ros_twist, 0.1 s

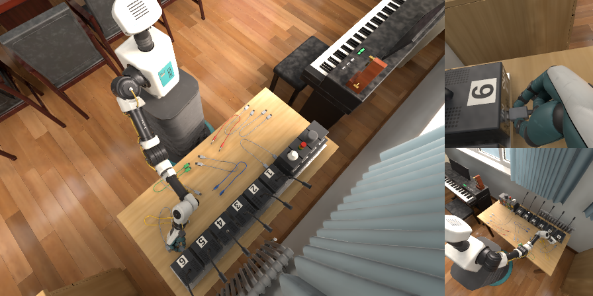R 587 -585 54, 66 -23 -72, -48 -87 -15, 0, tips 5 39 121, 15 64 126, 7 45 63, -10 43 56, -22 42 51. Base. Camera 687 -385 1199, -21 28 -94, 80 59 0

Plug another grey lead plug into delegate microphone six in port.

twist: {linear: {x: -0.014, y: -0.008, z: -0.013}, angular: {x: 0.00, y: 0.00, z: 0.00}}
gripper: {position: 0.001}
thumb: {thumb_x: -0.012, thumb_y: -0.040, thumb_z: 0.010}
index: {index_x: 0.000, index_y: 0.043, index_z: 0.011}
middle: {middle_x: 0.000, middle_y: 0.000, middle_z: 0.000}
ring: {ring_x: 0.000, ring_y: 0.000, ring_z: 0.000}
little: {little_x: 0.000, little_y: 0.000, little_z: 0.000}
cmd_vel: {linear: {x: 0.002, y: 0.000}, angular: {z: 0.01}}
